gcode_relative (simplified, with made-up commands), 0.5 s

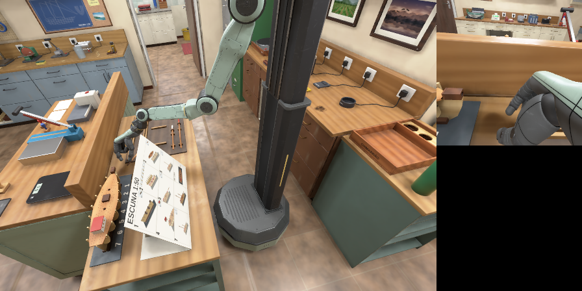R 708 -109 60, 19 46 -87, 93 -38 0, 15, tips 20 32 149, 21 80 150, 8 52 90, -14 48 80. Base. Camera 373 736 796, -15 -72 -68, -96 27 -7

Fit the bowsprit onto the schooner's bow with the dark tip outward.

G91 G1 X0.6 Y0.7 Z-25.5 A0.0 B0.0 C0.0 S14.4
